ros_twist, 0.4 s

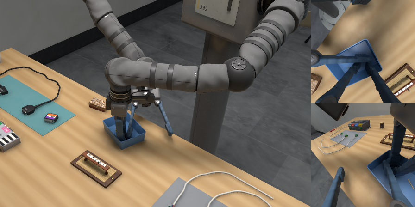R 520 74 27, 53 67 -52, 75 -66 -8, 124. L 587 6 21, 1 1 -100, 78 62 1, 14. Camera 1160 620 798, -61 -51 -60, -67 74 6

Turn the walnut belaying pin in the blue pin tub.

right_twist: {linear: {x: 0.000, y: 0.000, z: 0.000}, angular: {x: 0.00, y: 0.00, z: 0.00}}
right_gripper: {position: 0.124}
left_twist: {linear: {x: 0.000, y: 0.000, z: 0.006}, angular: {x: 0.00, y: 0.00, z: 0.00}}
left_gripper: {position: 0.009}
